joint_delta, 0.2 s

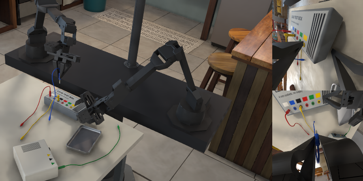R joints 58 27 59 -18 77 60, 402 -40 210, 40 8 -91, 0 100 8, 8. L joints 40 29 104 75 41 -21, 368 49 36, -7 -76 -64, 2 64 -76, 66. Camera 1411 761 1010, -77 -33 -55, -47 87 13

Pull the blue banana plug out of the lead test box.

R500500500500500500492 L497496501493500502500
